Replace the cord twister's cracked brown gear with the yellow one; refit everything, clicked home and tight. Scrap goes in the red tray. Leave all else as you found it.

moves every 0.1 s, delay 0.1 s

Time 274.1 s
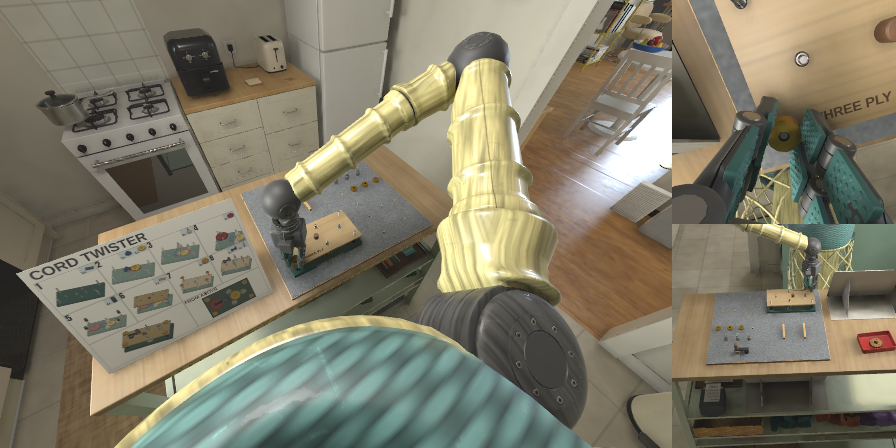C550 R469649349499600500598501482023e571543392 E464550

R499501500500521500500
R499502500500506500513
hold
hold
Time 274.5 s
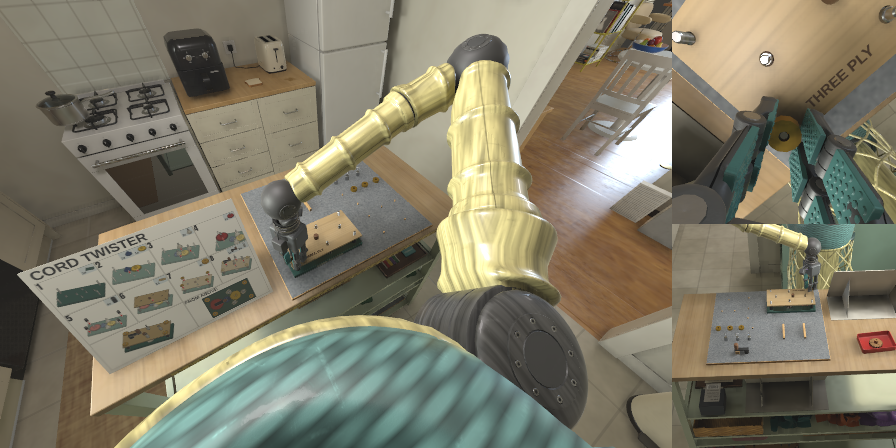C550 R469650349499600500585500448023e571544393 E464550

hold
hold
hold
R500499499500490500500
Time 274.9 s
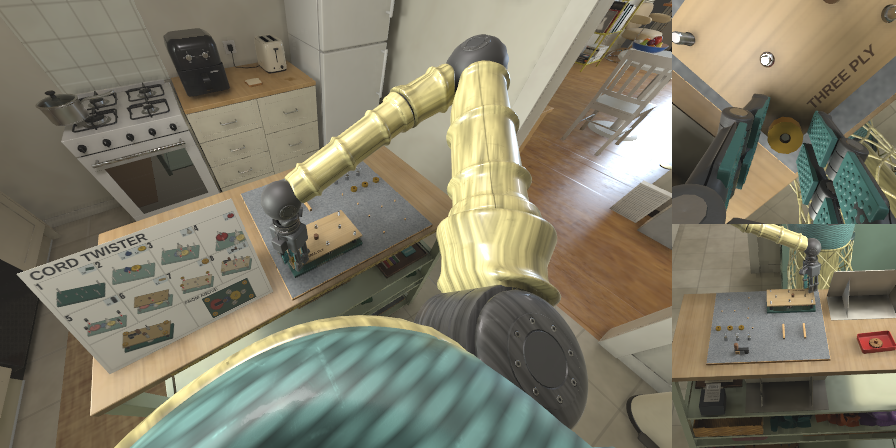C550 R469650349499600500585500447036e571544392 E464550

R500499499500470500500e501499500
R500499500500456500500
R500500500500451500500e500498500
R500500499500451500500
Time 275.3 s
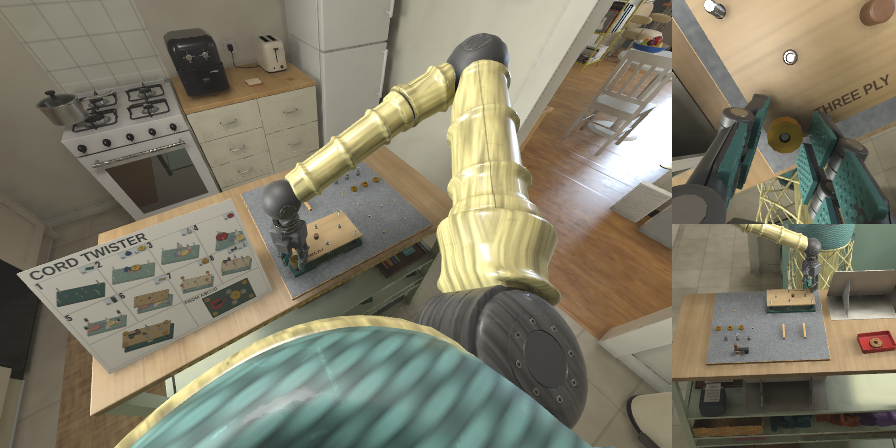C550 R469650349499600500599501484036e571543392 E464550

R500500499500451500500e499498500
R499499500500450500500
R499499500500450500500e500497500
R499499499500451500500
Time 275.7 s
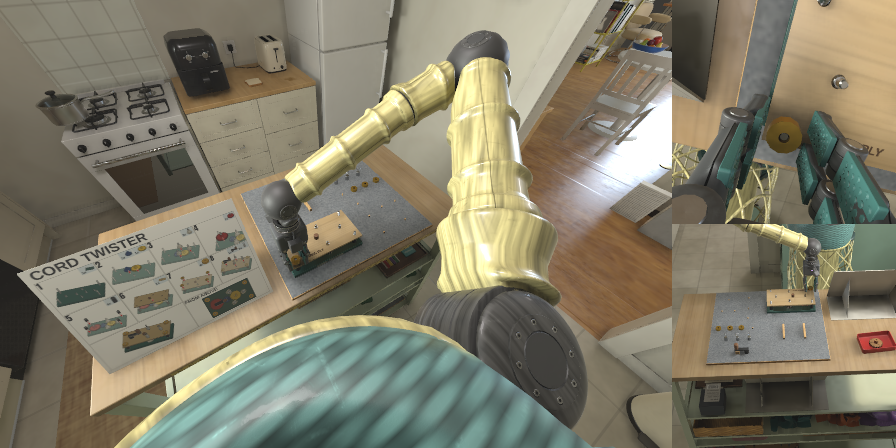C550 R469650349499600500583501556036e570542392 E464550

R500500499500451500500e499498500
R500499500500450500500
R500500500500451500500e501498500
R500500500500451500500
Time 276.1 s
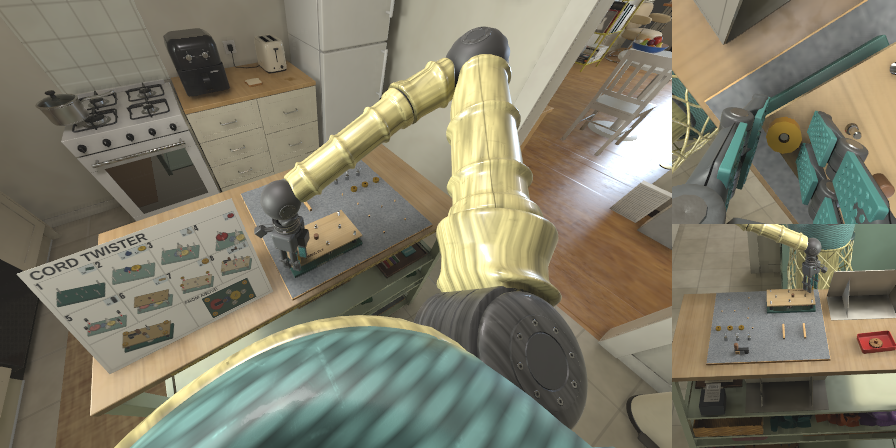C550 R469650349500600500521500598036e569541392 E464550

R500500499500450500500e499498500
R499499499500450500500
R500499500500451500500e499498499
R500499500500451500500
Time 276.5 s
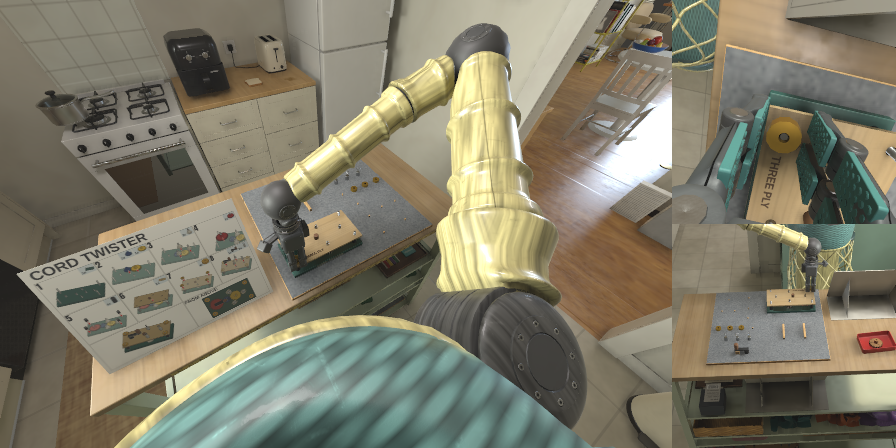C550 R469650349500600500448500585036e569539392 E464550

R500500500500451500500e500498500
R499500500500451500500
R499500499500450500500e499498500
R500499499500450500500
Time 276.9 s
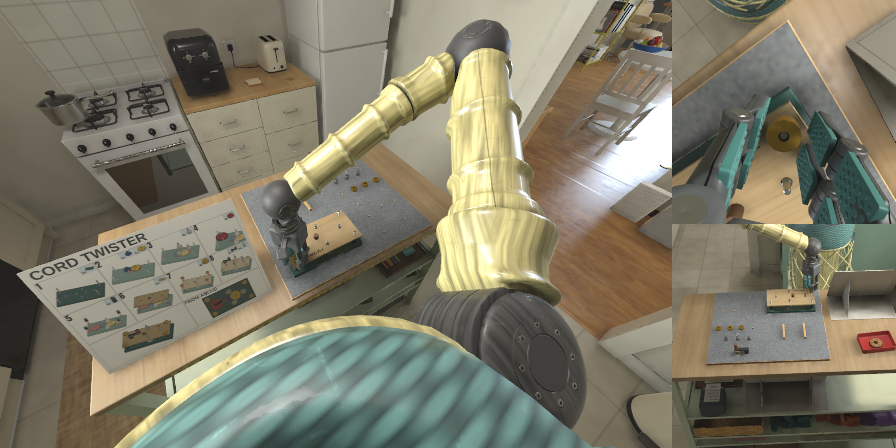C550 R469650349500600500404500527036e568538391 E464550

R500500500500451500500e500499500
R500500500500450500500
R500500500500450500500e499498499
R499499499500450500500
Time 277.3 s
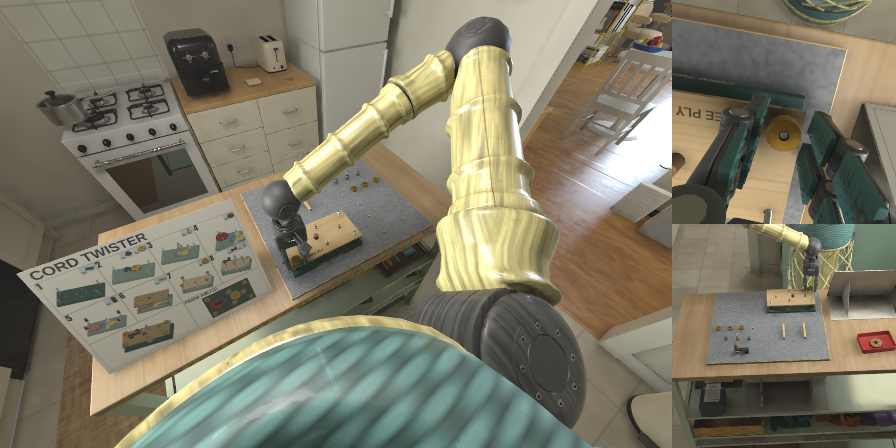C550 R469650349500600500412500453036e568537391 E464550

R499499499500451500500e500499500
R500499500500451500500
R500500500500452500500e500499500
R500500500500468500500
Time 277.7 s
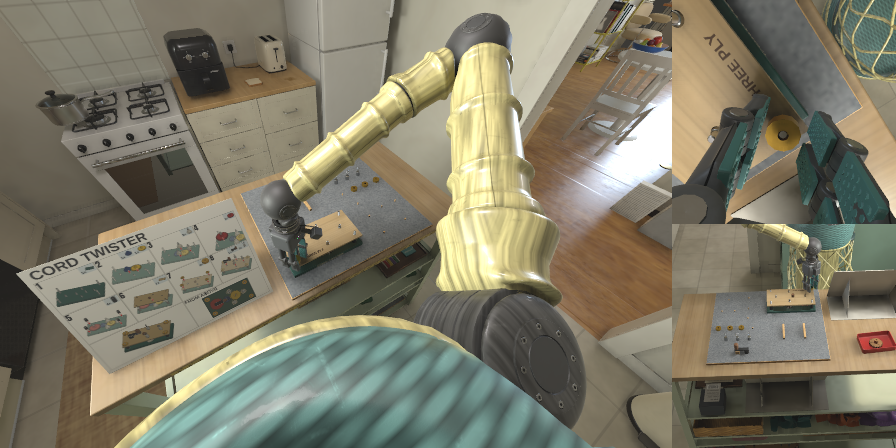C550 R469649349499600500469500405036e567536391 E464550

R500500500500487500500
hold
hold
R500500499500501500464
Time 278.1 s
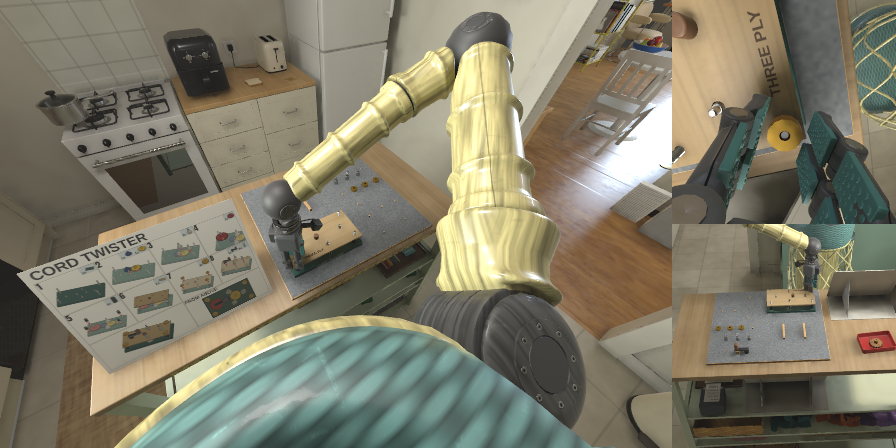C550 R469650349499600500498500400036e567536391 E464550

hold
hold
hold
hold
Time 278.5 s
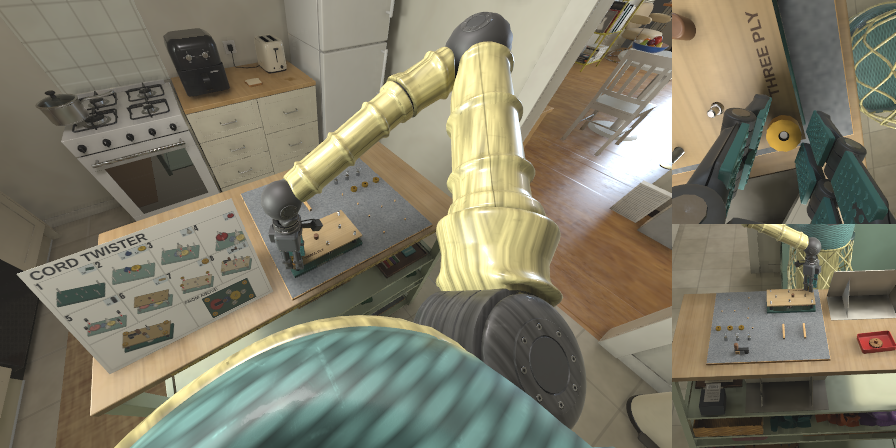C550 R469650349499600500497500400026e567536391 E464550

hold
R499500500500501500500
R499500500500517500500
R499500500500537500500e502503501
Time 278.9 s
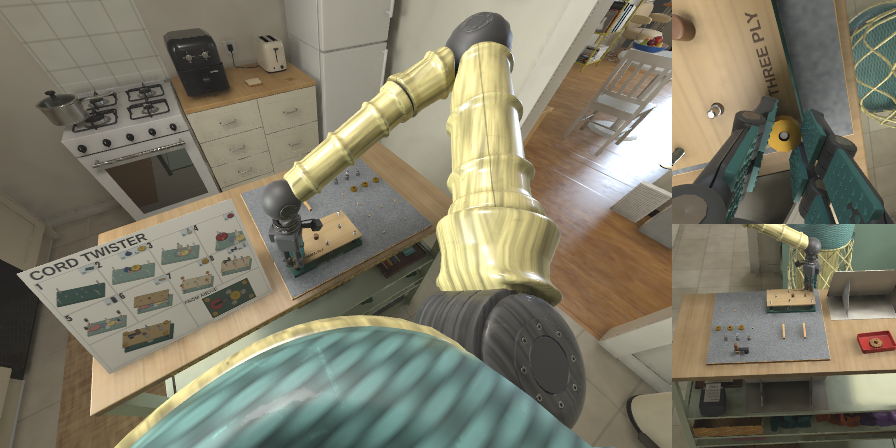C550 R469650349499600500493500400023e567536391 E464550

R500500500500547500500
R500500500500549500500e501503500
R499500500500550500500
R499500500500550500500e502504501
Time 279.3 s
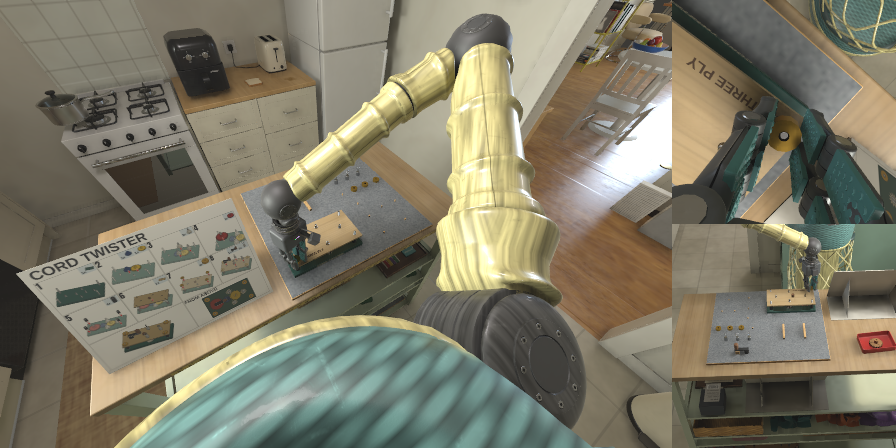C550 R469649349499600500430500428023e568536391 E464550

R499500500500550500500
R499500500500549500500e502504501
R499500500500549500500
R499500500500550500500e502503501
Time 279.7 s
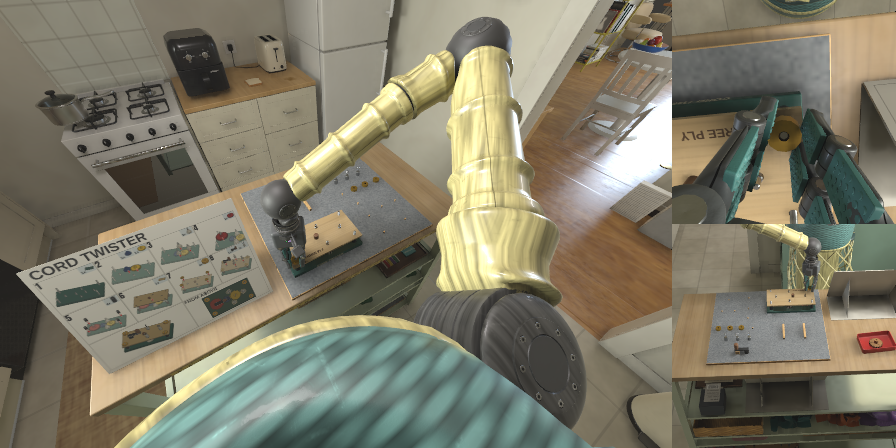C550 R469649349499600500400499497023e568537391 E464550

R499500500500550500500
R499500500500550500500e502503501
R499500500500549500500
R499500500500549500500e502504501
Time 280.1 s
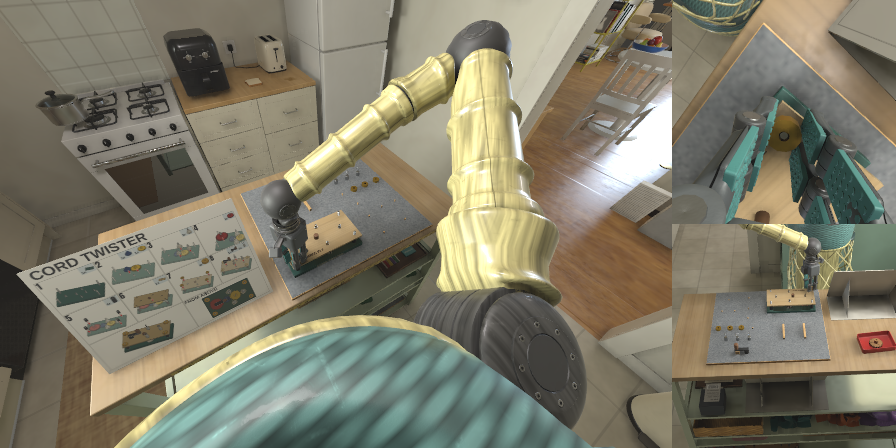C550 R469650349499600500425500567023e569539392 E464550

R499500500500549500500
R499500500500550500500e501504500
R499500500500550500500
R499500500500550500500e503504501
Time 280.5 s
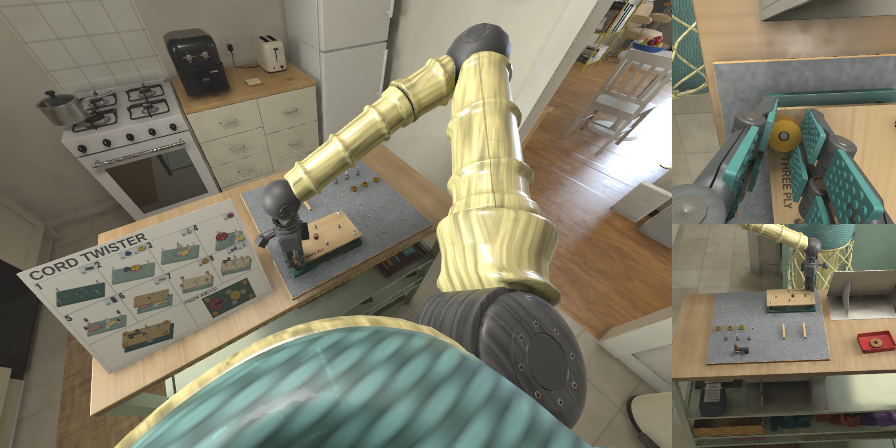C550 R469649349499600500491500600023e569540392 E464550

R499500500501550500500
R499500500501549500500e501504501
R499500500500549500500
R499500500500550500500e502504501
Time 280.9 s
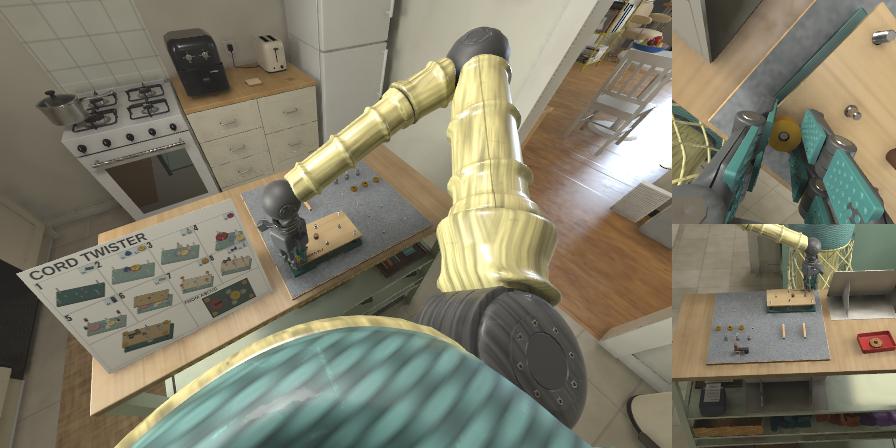C550 R469649349499600500562500579023e570541392 E464550

R499500500500550500500
R499500500500550500500e503503501
R499500500500549500500
R499500500500550500500e502504501
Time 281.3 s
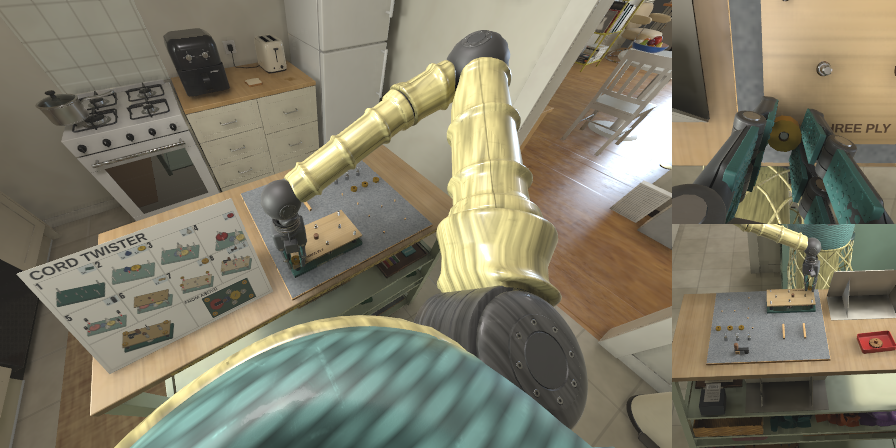C550 R469650349499600500599501514023e570542392 E464550

R499500500500550500500
R499500500500543500500e503503501
R499500500500524500500
R500500500500508500513
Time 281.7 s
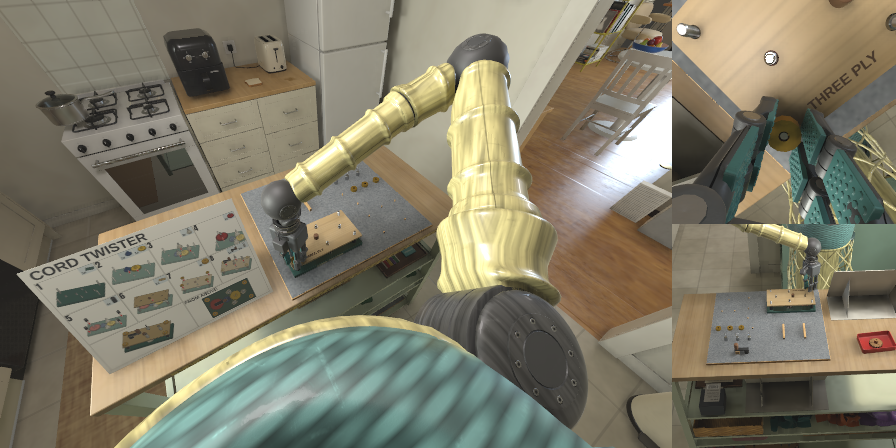C550 R469650349499600500587501450023e571544392 E464550

hold
hold
hold
R500499499500493500500
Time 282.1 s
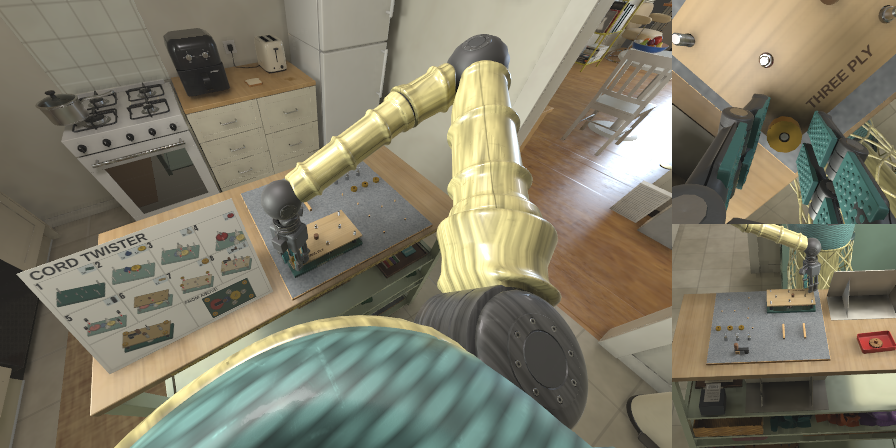C550 R469650349499600500585501447036e571544392 E464550

R499499499500474500500e499499500
R499500499500458500500
R500500500500452500500e498497499
R500500500500451500500e498498499
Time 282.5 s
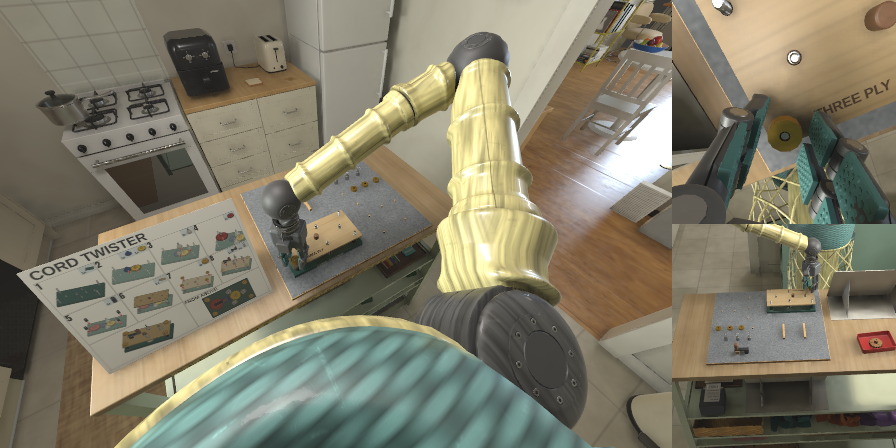C550 R469650349499600500599501489036e571543392 E464550

R500500500500450500500e500498500
R500499500500450500500
R499499499500450500500e498497500
R499500499500451500500
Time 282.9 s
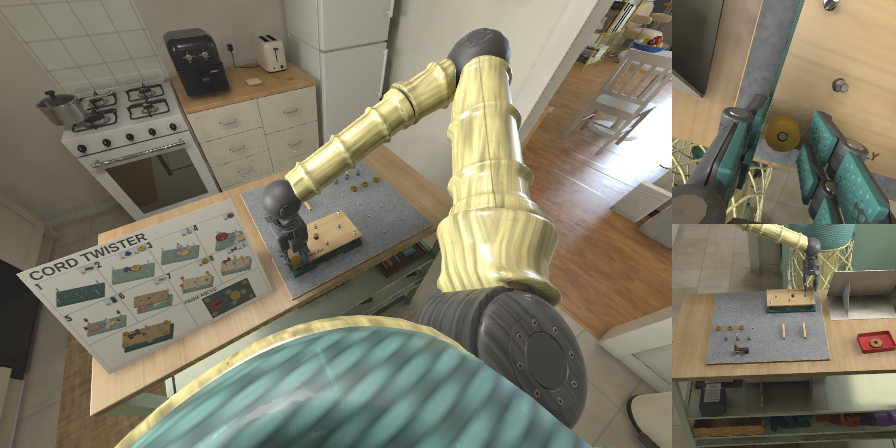C550 R469650349499600500579501561036e570542392 E464550

R500500500500451500500e498498499
R500499500500451500500
R500500499500450500500e500499500
R500500499500450500500
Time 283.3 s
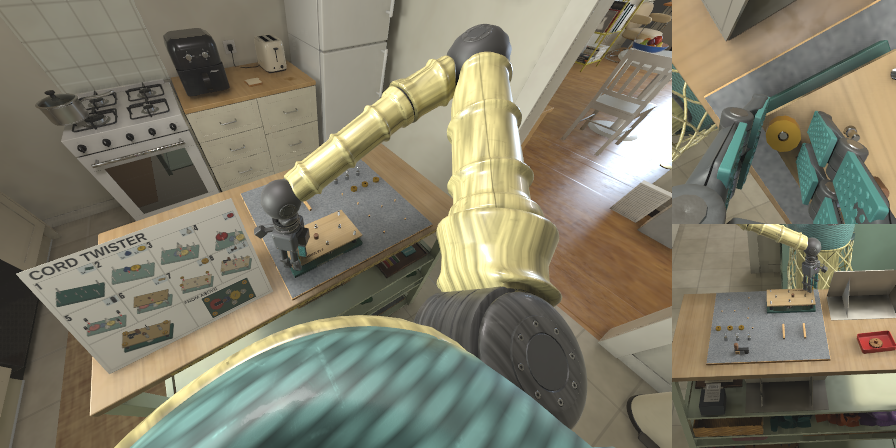C550 R469649349499600500516500599036e570540392 E464550

R500500500500451500500e500498500
R499499500500450500500
R499500500500450500500e499498500
R500500500500451500500
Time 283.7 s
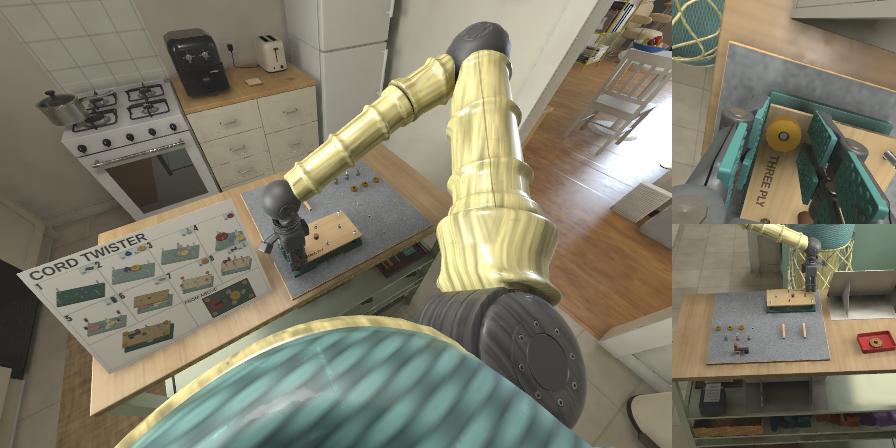C550 R469650349499600500443500582036e569539392 E464550

R500500500500451500500e500498500
R500499499500450500500
R500500499500450500500e499498500
R499500499500451500500
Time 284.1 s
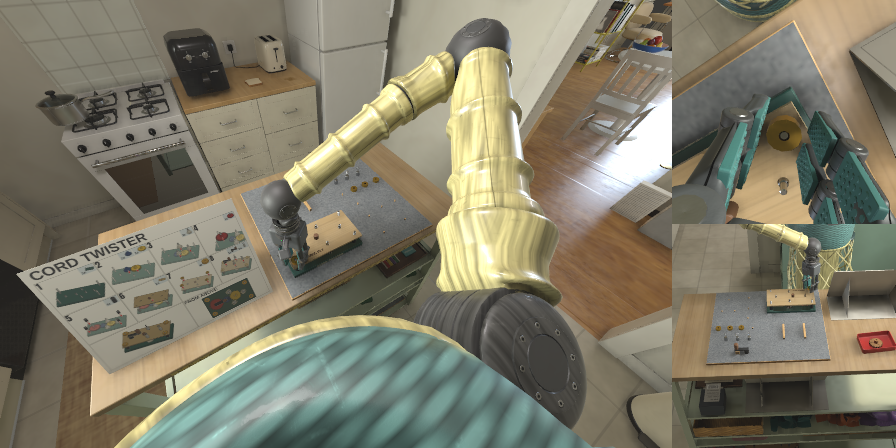C550 R469650349500600500402500520036e568538391 E464550

R500500500500451500500e501499500
R500500500500450500500
R500500499500451500500e500498500
R499499499500451500500
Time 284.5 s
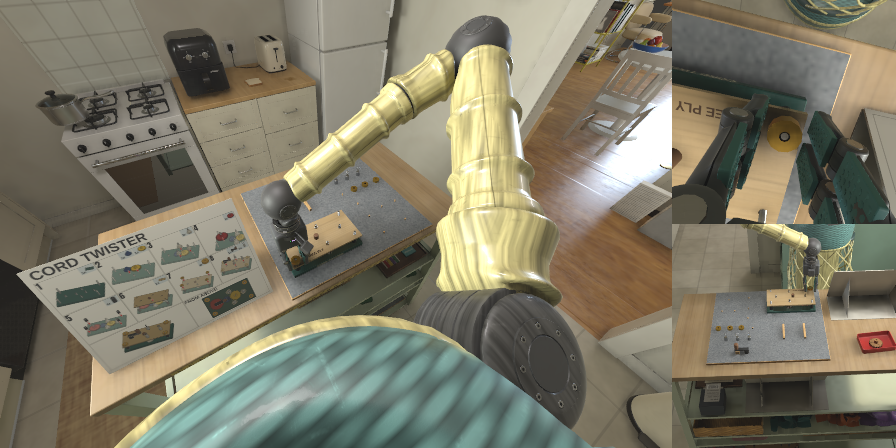C550 R469650349500600500415500448036e568537391 E464550

R499499500500450500500e501498500
R499499500500450500500
R500500500500451500500e501499500
R500500500500464500500
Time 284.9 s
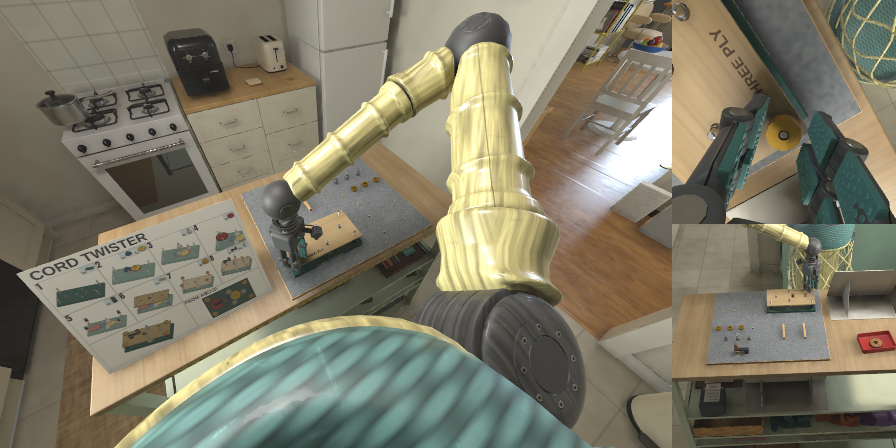C550 R469650349499600500474500403036e567536391 E464550

R500500500500484500500
hold
hold
R500500499500501500464
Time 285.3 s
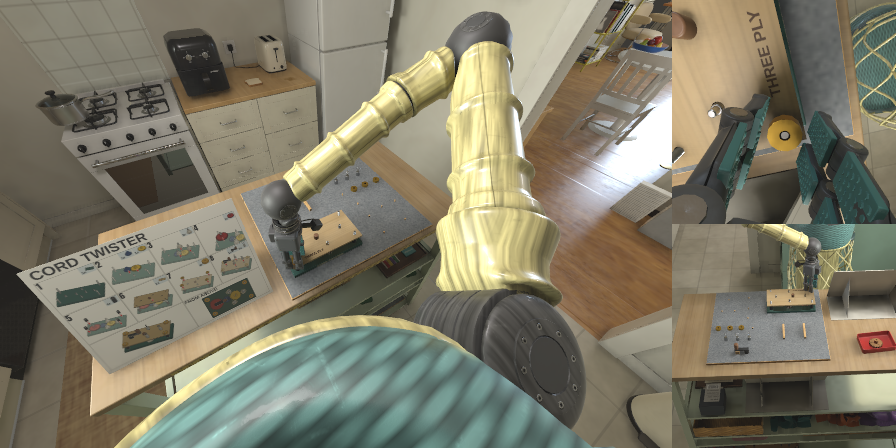C550 R469650349499600500498500400036e567536391 E464550

hold
hold
hold
R500500500500505500500
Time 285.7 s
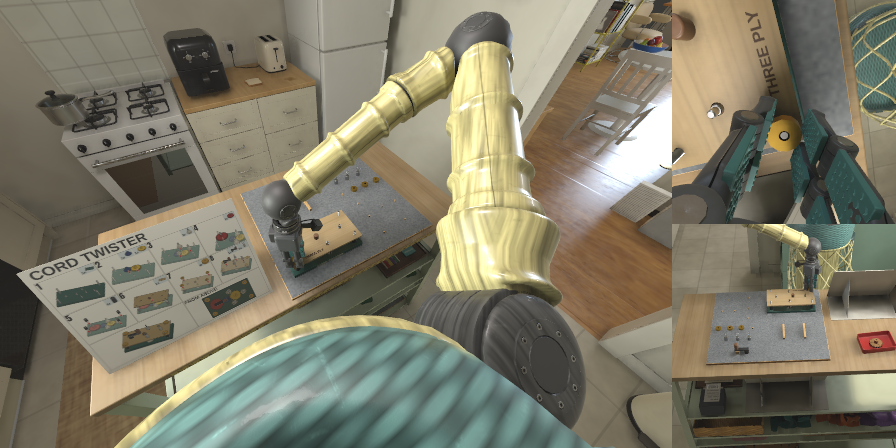C550 R469650349499600500497500400025e567536391 E464550

R500500500500523500500e500502500
R500500500500541500500
R500500500500548500500e500503500
R500500499500549500500
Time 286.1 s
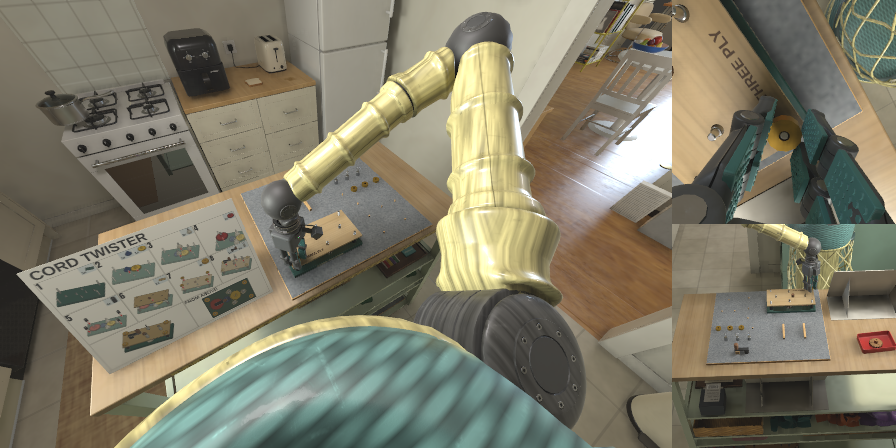C550 R469650349499600500456500410024e567536391 E464550

R499500500500549500500e501504501
R499500500500549500500
R500500500500550500500e503504501
R500500500500550500500
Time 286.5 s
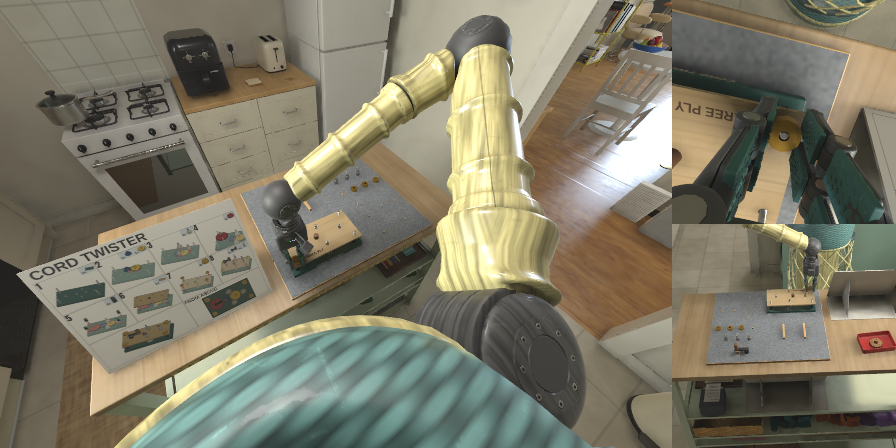C550 R469650349499600500406499465023e568537391 E464550

R500500500500549500500e500503500
R499500500500549500500e501504501
R499500500500550500500
R499500500500550500500e502503501
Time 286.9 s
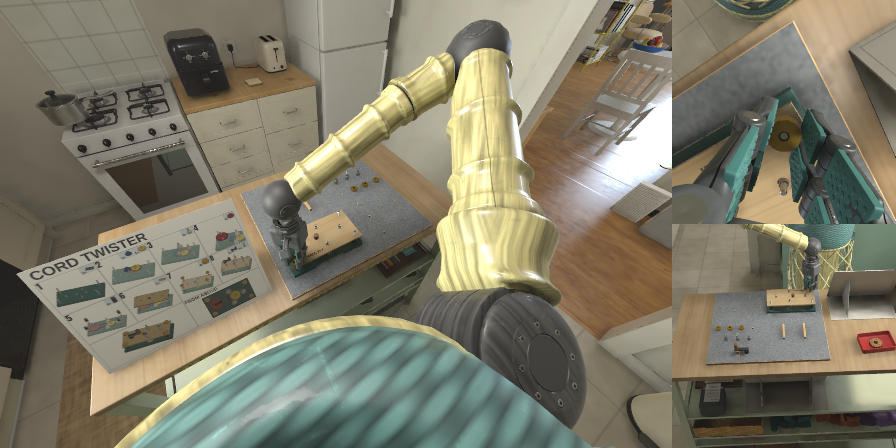C550 R469650349499600500408499539023e569539392 E464550

R499500500500550500500
R500500500500549500500e502504500
R500500500500549500500
R500500500500550500500e501504500
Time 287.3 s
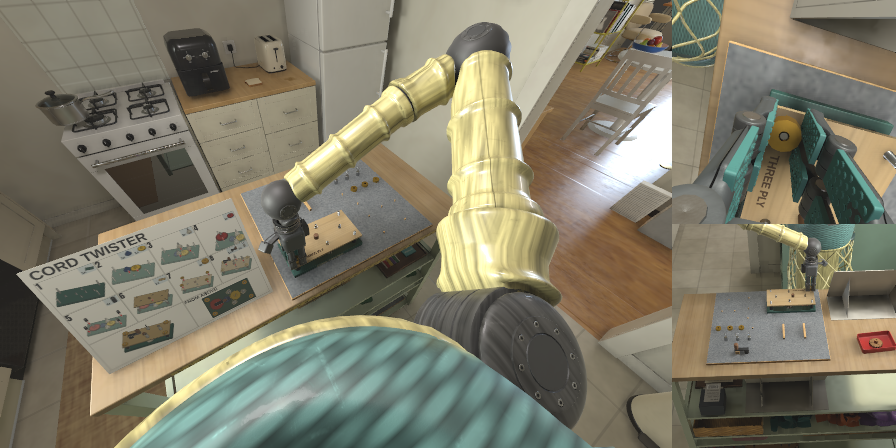C550 R469650349499600500460500592023e569539392 E464550

R499500500500550500500e501505501
R499500500500550500500
R499500500500549500500e501503501
R499500500500549500500
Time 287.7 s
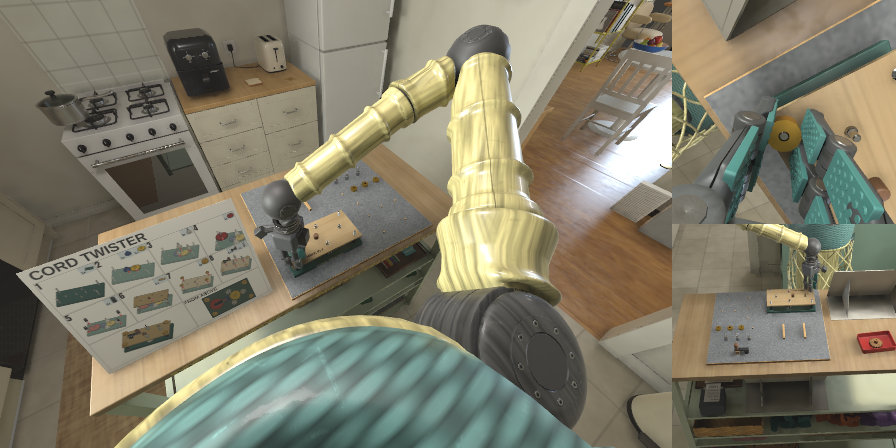C550 R469650349499600500534500594023e569540392 E464550

R500500500500550500500e501504500
R500500500500550500500e502505500
R500500500500549500500
R499500500500550500500e501503501
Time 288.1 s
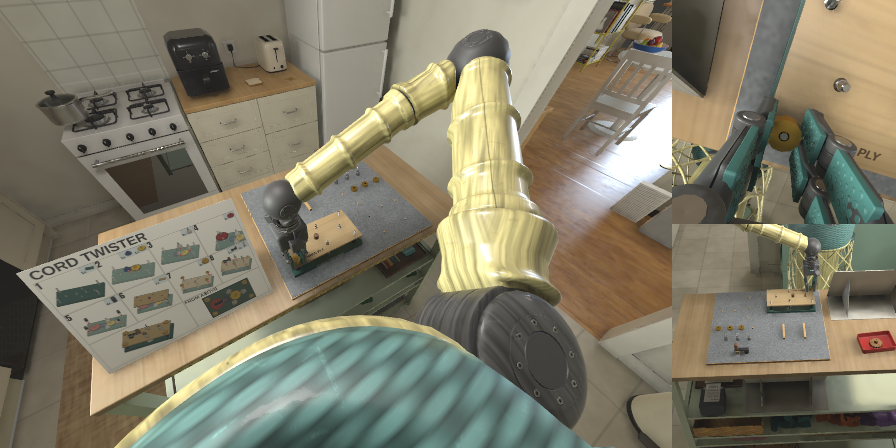C550 R469650349499600500589501545023e571542392 E464550

R499500500500550500500
R499500500500549500500e501504501
R500500500500550500500
R500500500500539500500e501503500
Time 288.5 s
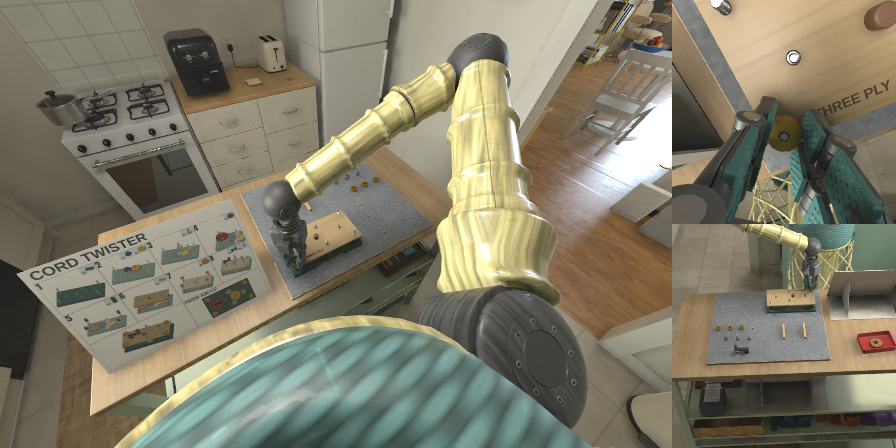C550 R469650349499600500596501471023e571544392 E464550

R500500500500518500500
R500500500500504500513
hold
hold
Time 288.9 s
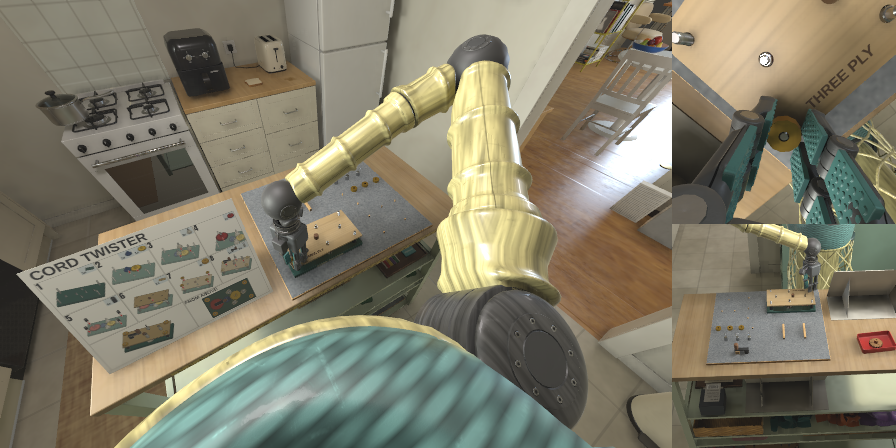C550 R469650349499600500585501447033e571544392 E464550

hold
R499499499500489500500
R499499499500469500500e499499500
R500500499500455500500
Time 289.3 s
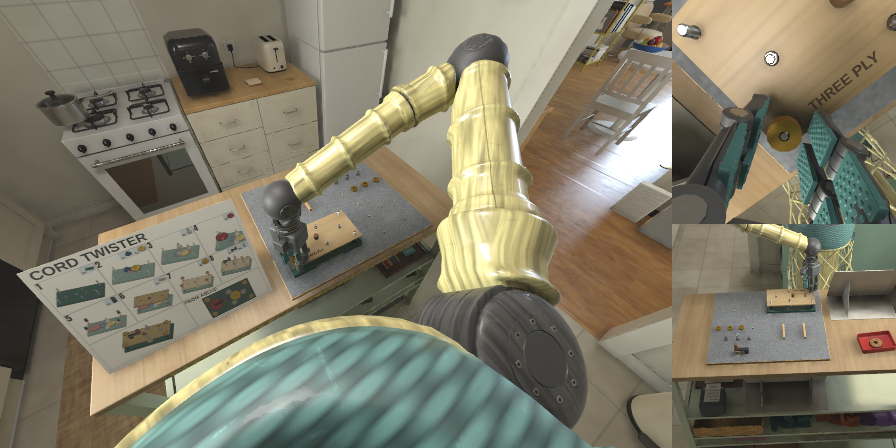C550 R469650349499600500591501459036e571544392 E464550

R500500500500451500500e498498499
R500500500500450500500
R500500499500450500500e497498499
R499499499500450500500
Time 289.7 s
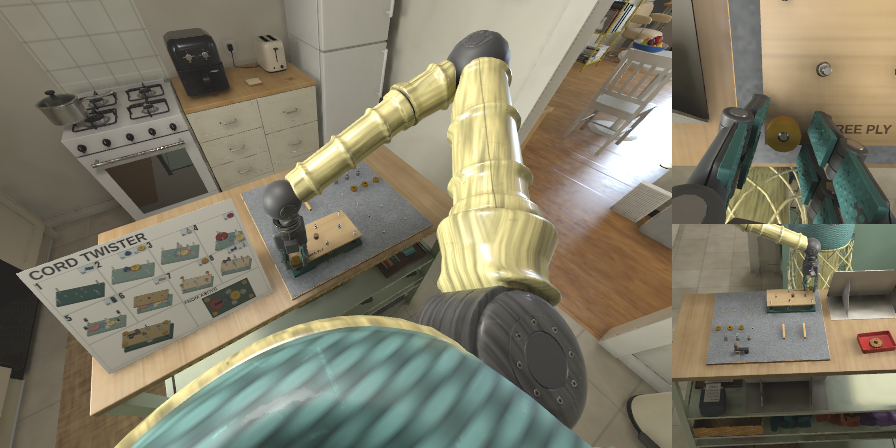C550 R469650349499600500595501533036e571542392 E464550

R499499500500451500500e498498500
R500500500500451500500
R500500499500451500500e499498500
R500500499500451500500
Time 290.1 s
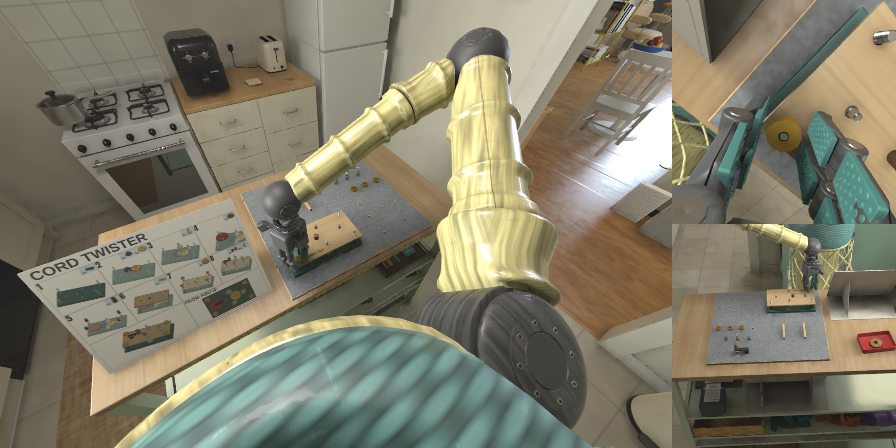C550 R469650349499600500546501589036e570541392 E464550

R500500500500451500500e499498499
R500499500500450500500
R500499500500450500500e498498499
R499500500500451500500
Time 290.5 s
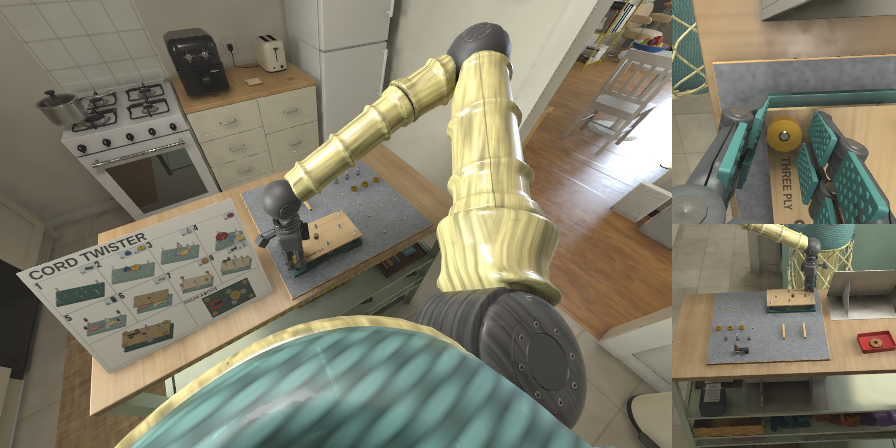C550 R469650349499600500472500596036e569540392 E464550

R499500500500451500500e498499500
R500499499500450500500
R500500499500450500500e499498500
R500500500500451501500
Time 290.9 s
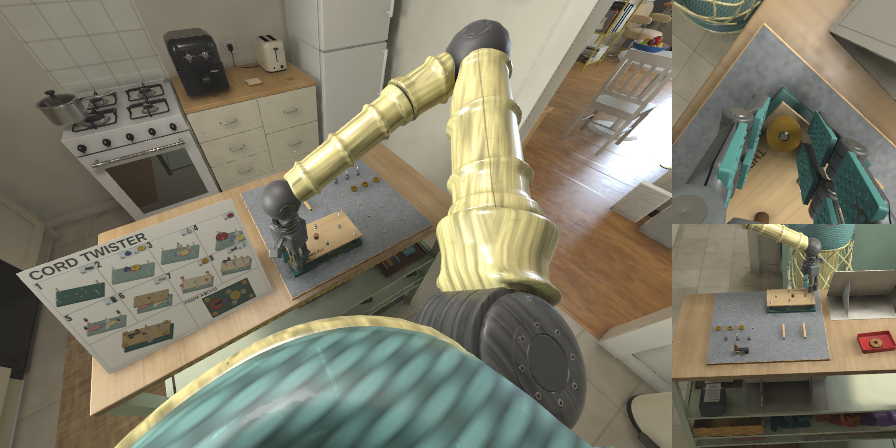C550 R469650349500600500414500551036e569538392 E464550

R500500500500451500500e500498500
R500499500500450500500
R499500499500450500500e498498500
R499500499500451500500
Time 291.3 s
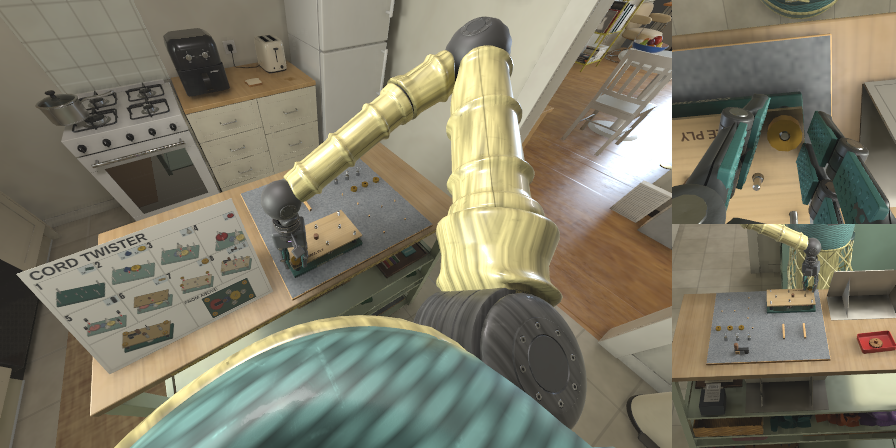C550 R469650349499600500403499477036e568537391 E464550

R500500500500451500500e498498499
R500499500500450500500e499499499
R500499500500450500500
R500500500500451500500e500498500
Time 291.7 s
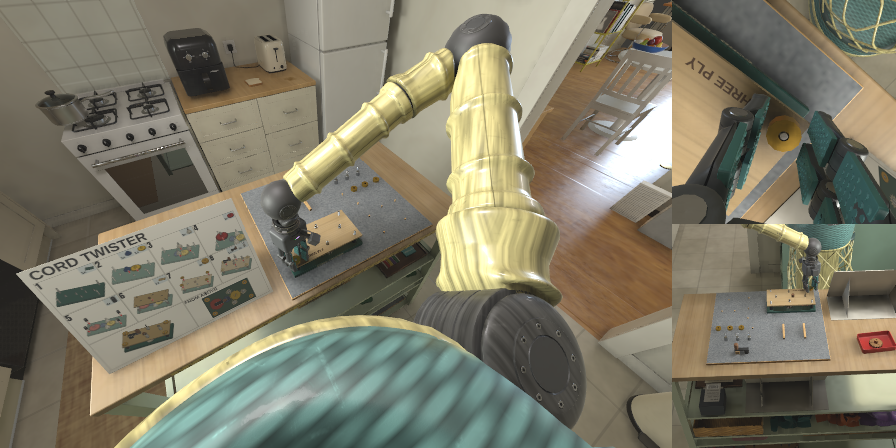C550 R469650349500600500445500417036e567536391 E464550

R499500499500453500500
R500500499500470500500
R500500500500489500500
hold
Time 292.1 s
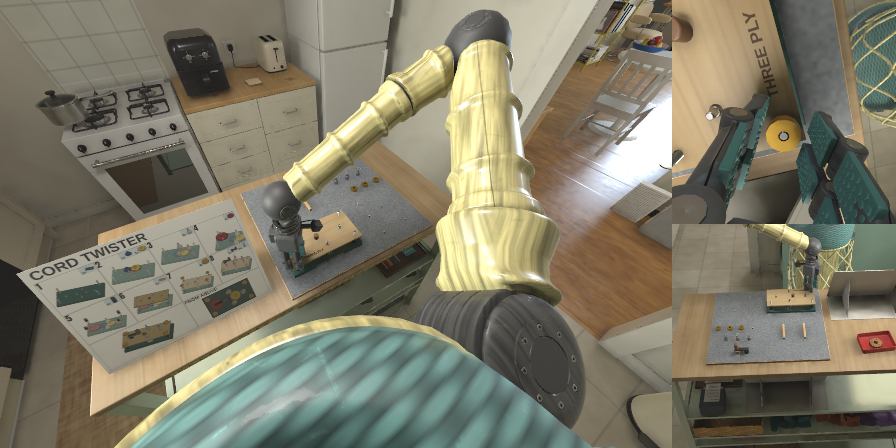C550 R469650349499600500497500400036e567535391 E464550

hold
R499499500500500500464
hold
R500500499
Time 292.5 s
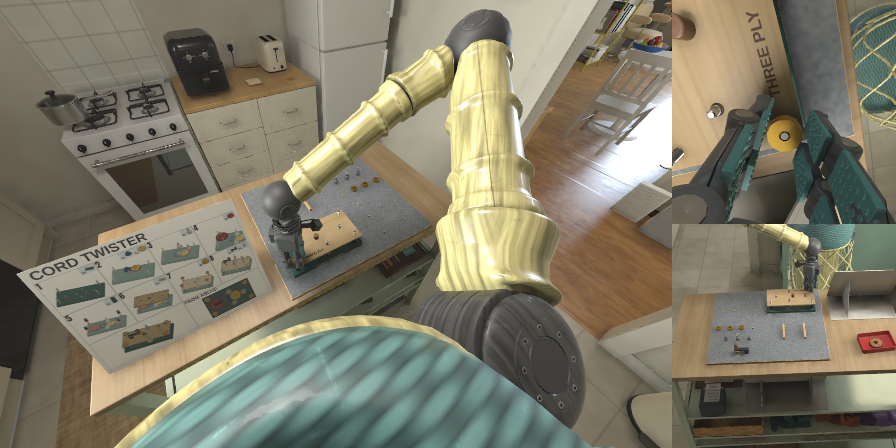C550 R469650349499600500497500400024e567535391 E464550

hold
R500500500500503500500e501504500
R500500500500519500500e503505501
R500500500500538500500
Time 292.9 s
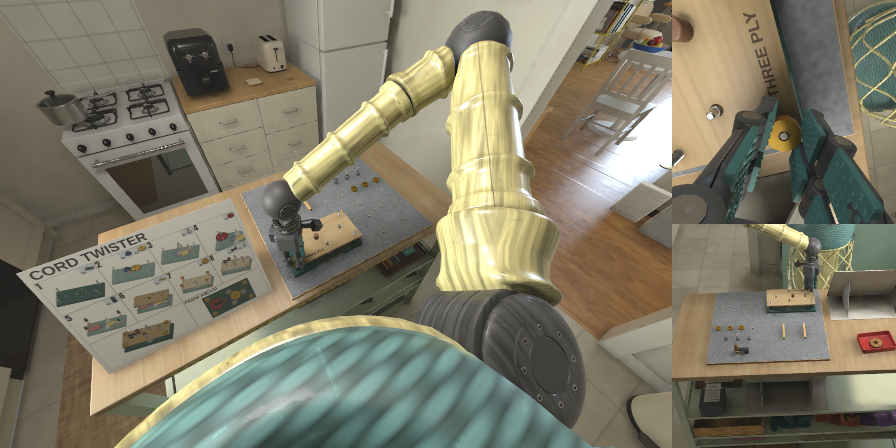C550 R469650349499600500492500400023e567535391 E464550

R500500500500548500500e500502500
R500500500500550500500e501504500
R500500499500550500500e502504501
R500500499500549500500
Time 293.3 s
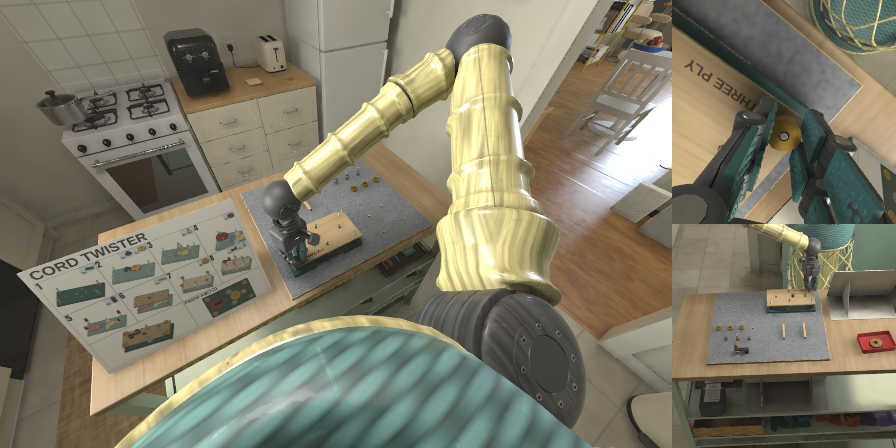C550 R469650349499600500428499430023e568536391 E464550

R500500499500549500500e500503500
R500500499500550500500e501505500
R500500499500550500500e503504501
R500500499500550500500
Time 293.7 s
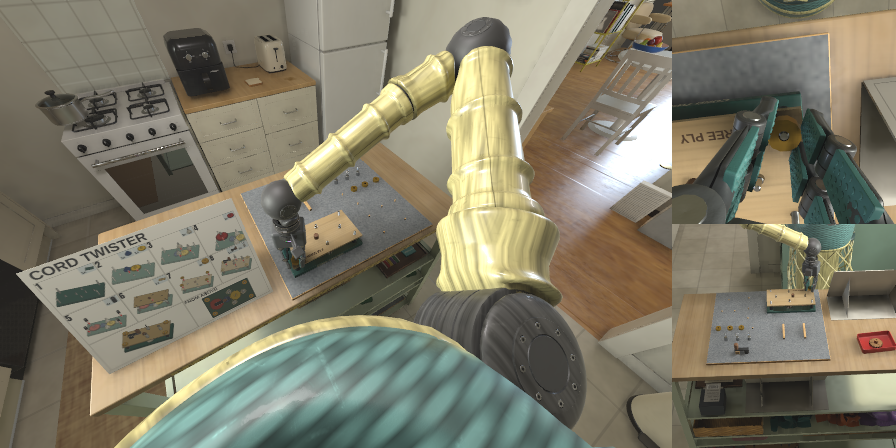C550 R469650349499600500400499499023e568538391 E464550

R500500499500549500500e500503500
R500500499500549500500e503505501
R500500499500550500500
R500500499500550500500e500503500
